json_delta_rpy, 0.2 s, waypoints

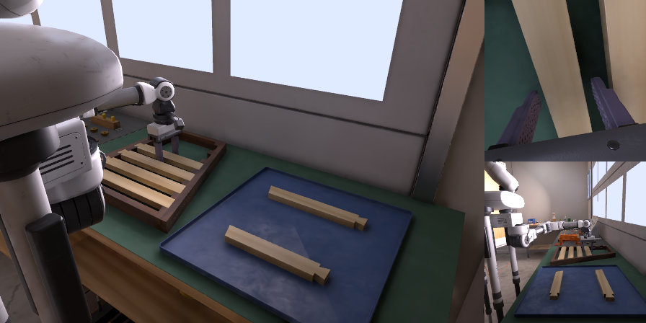R 716 213 32, 0 -1 -100, -100 5 0, 58. Base. Camera -41 -530 525, 77 46 -44, 52 -85 2

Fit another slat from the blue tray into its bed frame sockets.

{"arm": {"position": {"x": 0.3, "y": -1.1, "z": 17.5}}}
